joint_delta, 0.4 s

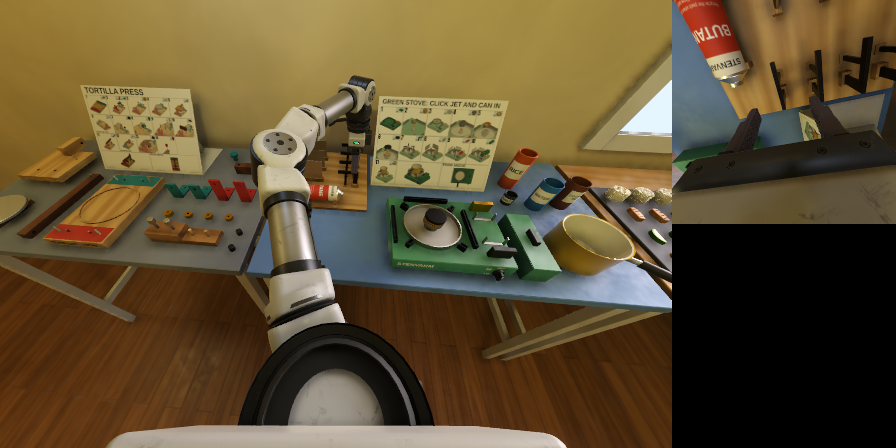R joints -22 103 101 56 73 89 -117, 902 -64 114, 0 0 -100, 100 -10 0, 68. Torso joints 639. Base. Head 0 50. Camera 247 0 567, 64 0 -77, 0 -100 0

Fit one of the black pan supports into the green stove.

R493465519529520456482460
